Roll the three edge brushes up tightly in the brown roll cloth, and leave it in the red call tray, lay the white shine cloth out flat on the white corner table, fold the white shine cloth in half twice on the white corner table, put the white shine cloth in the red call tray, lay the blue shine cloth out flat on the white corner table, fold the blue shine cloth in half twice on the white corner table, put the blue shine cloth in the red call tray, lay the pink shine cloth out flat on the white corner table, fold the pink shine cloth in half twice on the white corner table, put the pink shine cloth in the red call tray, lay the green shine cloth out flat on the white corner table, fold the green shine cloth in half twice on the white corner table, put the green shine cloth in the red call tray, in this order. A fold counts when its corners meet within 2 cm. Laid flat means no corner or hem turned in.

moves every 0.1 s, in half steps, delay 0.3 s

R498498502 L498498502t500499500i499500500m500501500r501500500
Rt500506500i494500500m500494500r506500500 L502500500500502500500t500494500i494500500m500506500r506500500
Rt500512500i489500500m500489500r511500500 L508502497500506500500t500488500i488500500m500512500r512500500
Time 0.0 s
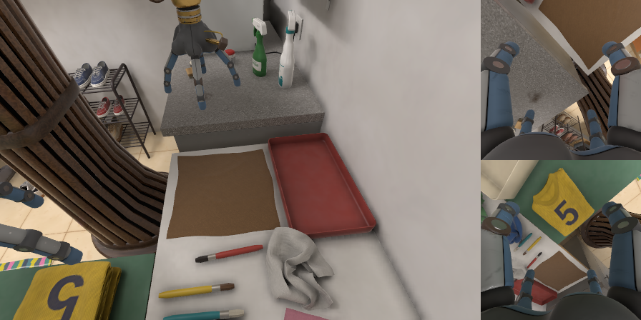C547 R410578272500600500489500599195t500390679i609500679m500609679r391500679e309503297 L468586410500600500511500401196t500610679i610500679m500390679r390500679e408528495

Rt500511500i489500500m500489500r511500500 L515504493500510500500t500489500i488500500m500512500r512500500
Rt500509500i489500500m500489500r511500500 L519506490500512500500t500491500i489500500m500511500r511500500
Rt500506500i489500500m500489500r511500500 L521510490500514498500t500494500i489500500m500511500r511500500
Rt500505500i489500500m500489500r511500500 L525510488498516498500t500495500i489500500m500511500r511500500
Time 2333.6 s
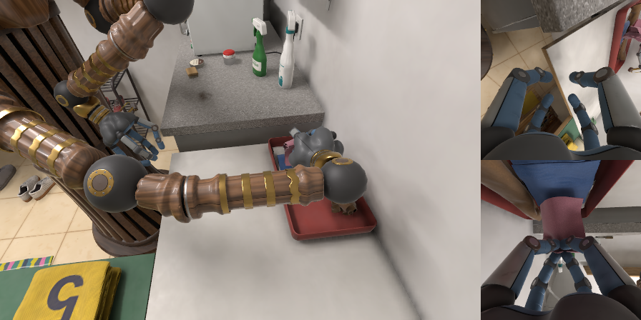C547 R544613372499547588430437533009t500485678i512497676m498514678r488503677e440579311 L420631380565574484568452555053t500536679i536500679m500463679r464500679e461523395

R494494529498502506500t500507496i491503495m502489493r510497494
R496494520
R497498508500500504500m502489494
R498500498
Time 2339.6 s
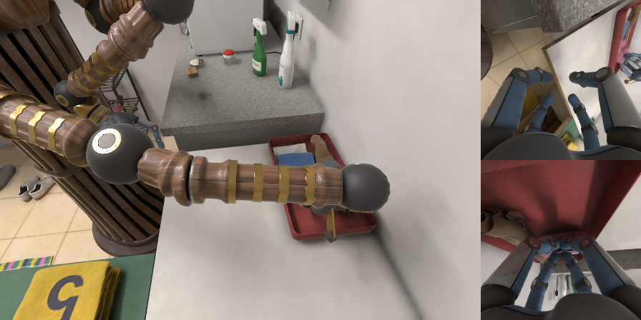C547 R547633342496581559431455557009t500485678i512496677m499514678r488503677e446566316 L420631380565574484568452555053t500536679i536500679m500463679r464500679e461523395

R494506498498500496500
R494506498496500496500
R494506494i489504494m501487493r512497494
R496504498498500498500i490504494m501488493r510497494
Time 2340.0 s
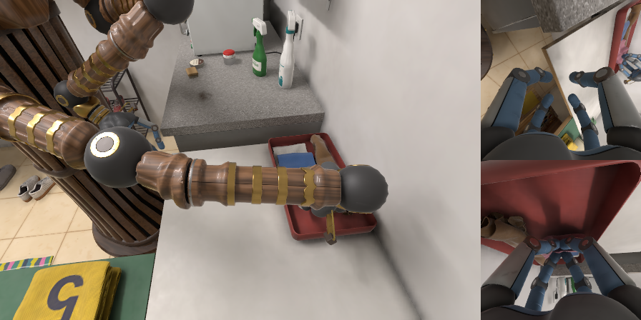C547 R547635341497582557431458558009t500485678i512496677m499514678r488503677e444567314 L420631380565574483568452555053t500536679i536500679m500463679r464500679e461523395

R496506500496500496500
R496506498
R496504496498502498500
R496504500498500498500
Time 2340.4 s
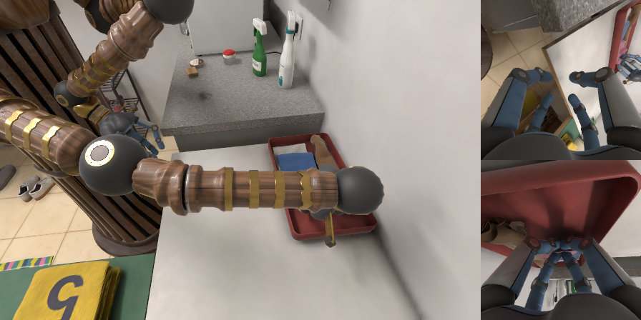C547 R547636340499584555430460559009t500485678i512496677m499514678r488503677e443569311 L420631380565574484568452555053t500536679i536500679m500463679r464500679e461523395

R496502500498500498500
R496500502498500498500
R496500502
hold
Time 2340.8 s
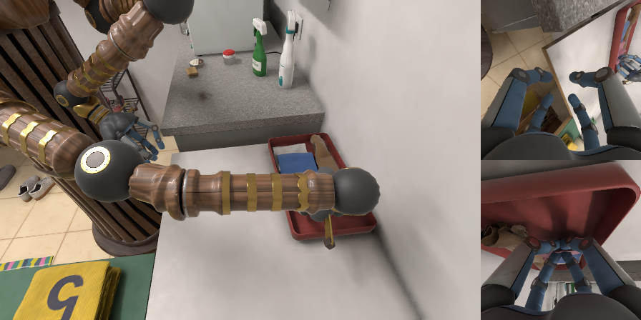C547 R547638339500585553430462560008t500485678i512496677m499514678r488503677e442570309 L420631380565574484568452555053t500536679i536500679m500463679r464500679e461523395

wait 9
R496500502498500500500
R496502502
R496502502498500500500
R496504500
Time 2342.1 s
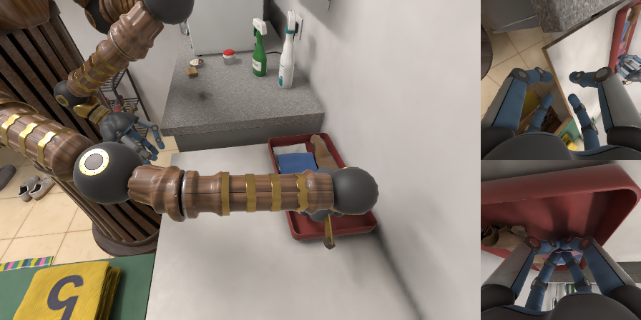C547 R547638339500585553429463560008t500485678i512496677m499514678r488503677e442570309 L420631380565574484568452555053t500536679i536500679m500463679r464500679e461523395

R496504500498500500500
R496504502
R498500504498500500500
hold
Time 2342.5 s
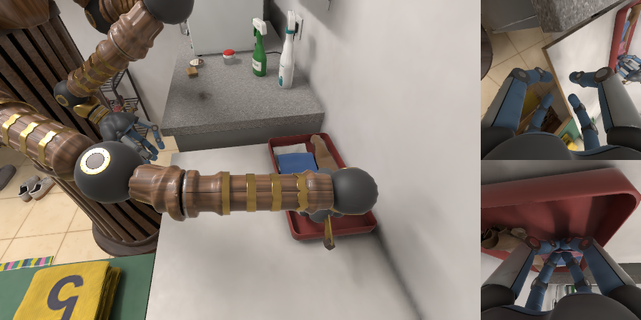C547 R547639338500585552430463561008t500485678i512496677m499514678r488503677e442570310 L420631380565574484568452555053t500536679i536500679m500463679r464500679e461523395

hold
hold
R496498502t500507496i492504495m501489494r509497495
Rt500503498i498504498m501496497r503497498
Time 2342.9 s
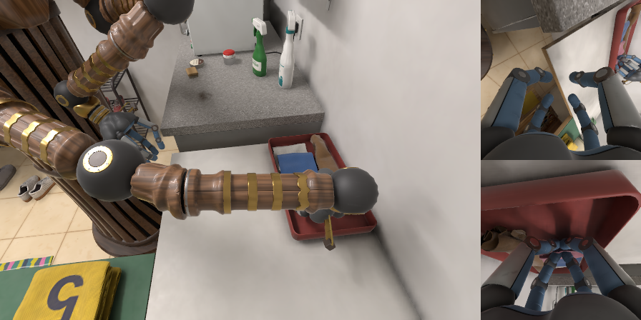C547 R547640338500586551430464561009t500485678i512496677m499514678r488503677e443570310 L420631380565574484568452555053t500536679i536500679m500463679r464500679e461523395

Rt500495500i507504501m501506500r493497501
Rt500493500i510503502m501508501r490497502
R496496504t500493500i510503502m501508501r489497502
R496494504t500496501r493499502
Ri502501501m500502501r498500501
R496498502
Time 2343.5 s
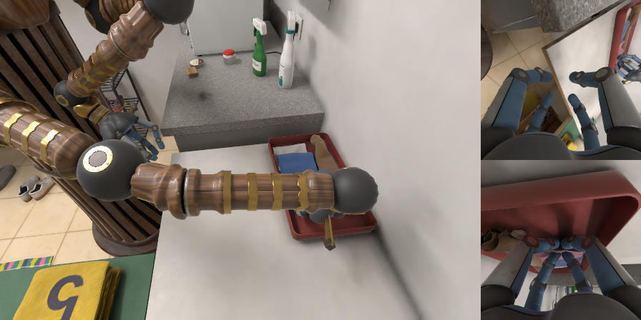C547 R547640338500586551430464561020t500480678i519499678m499519678r481500678e443570310 L420631380565574484568452555053t500536679i536500679m500463679r464500679e461523395

R496498500t500501500i499500500
R496498498498500498500
R496498496494500498500
R496498494492500501500
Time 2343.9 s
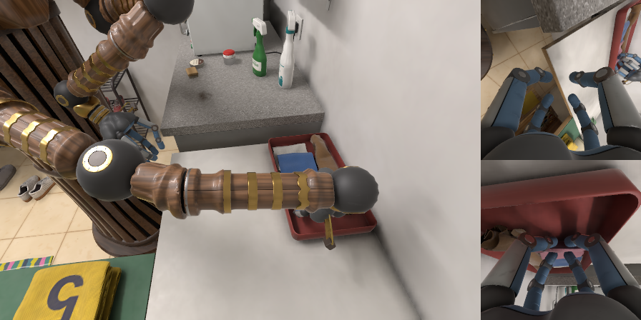C547 R547640338500586551430464561026t500477679i523500679m500523679r477500679e443570311 L420631380565574484568452555053t500536679i536500679m500463679r464500679e461523395

R498498494492500501500
R498498494490500501500
R498498494488500499500
R498496494488500499500
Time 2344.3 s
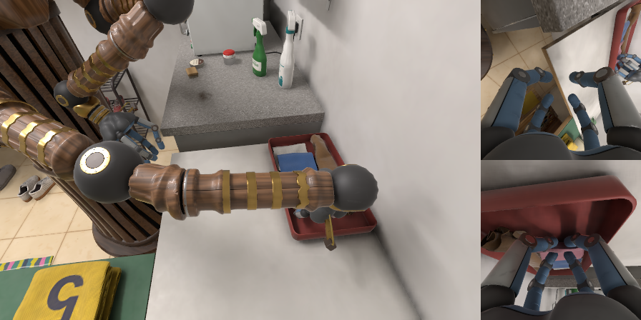C547 R547640337500588548429466562025t500478679i523500679m500523679r477500679e442569310 L420631380565574484568452555053t500536679i536500679m500463679r464500679e461523395

R497496492490500501500
R497498492490500501500
R497500492490500499500
R497498492490500499500
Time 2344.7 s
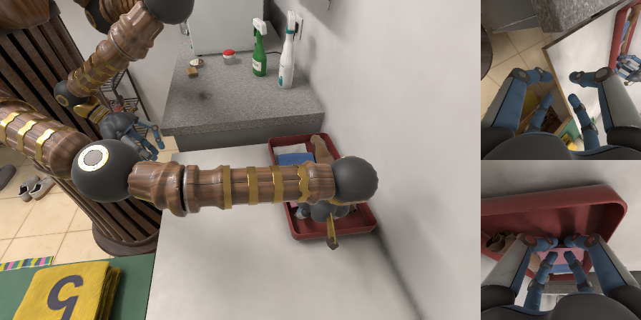C547 R547640334500591540429472565025t500478679i523500679m500523679r477500679e443567309 L420631380565574484568452555053t500536679i536500679m500463679r464500679e461523395

R497496490490500501500
R497498490490500501500
R499498490490500501500
R499498492490500499500
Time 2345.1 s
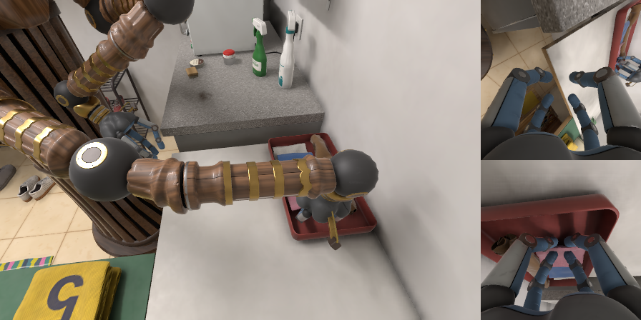C547 R547640332500594534429476567025t500478679i523500679m500523679r477500679e443566309 L420631380565574484568452555053t500536679i536500679m500463679r464500679e461523395

R498498494490500499500
R497498492492500501500
R498498494494500500500
R498498498494500500500
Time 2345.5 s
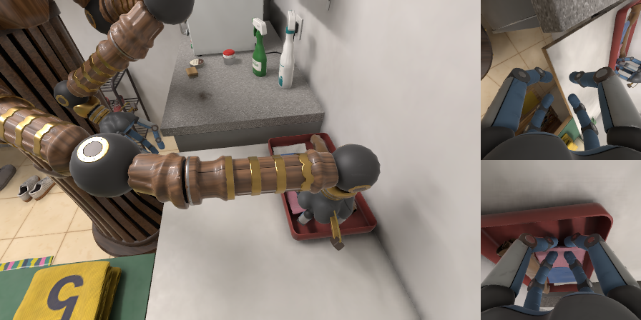C547 R548640329500596527429481568025t500478679i523500679m500523679r477500679e443565309 L420631380565574484568452555053t500536679i536500679m500463679r464500679e461523395

hold
hold
hold
Rt500497500i503500500m500503500r497500500
